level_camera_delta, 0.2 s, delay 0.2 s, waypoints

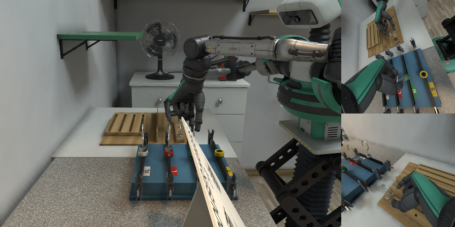R 33 344 1010, 15 82 -55, -96 0 -26, 20, tips 15 22 124, 15 71 126, 7 43 74, -10 40 66, -22 39 59. L 73 270 739, 12 94 -33, 33 -35 -88, 1, tips 16 -36 123, 16 -59 124, 6 -44 68, -10 -40 61, -21 -39 55. Base. Camera 421, 1 30 95, 100 -2 0

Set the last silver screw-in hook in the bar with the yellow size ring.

R500500500500500500499t500500500i501499500m500500500r500500499l500500499 L501496501500564500505t500504501i500497501m500500503r500499502l500499502 B500500500
